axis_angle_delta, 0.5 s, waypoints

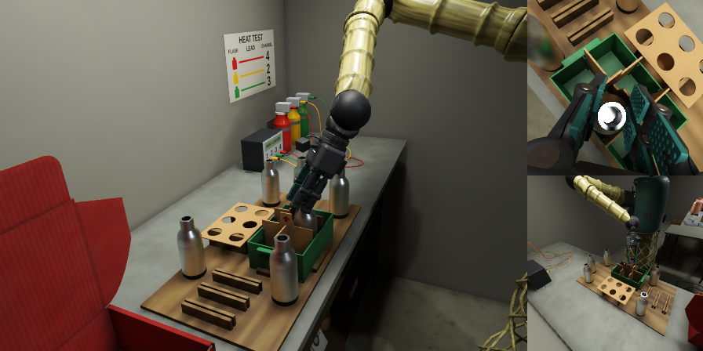R 715 -104 166, 49 10 -87, 18 -98 -1, 30. Camera 736 672 555, 7 -92 -39, -100 -5 -6

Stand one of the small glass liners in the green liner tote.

position: 0.0 -0.1 0.0; rotation: -0.24 0.05 -0.97 0.7; gripper: 4.5
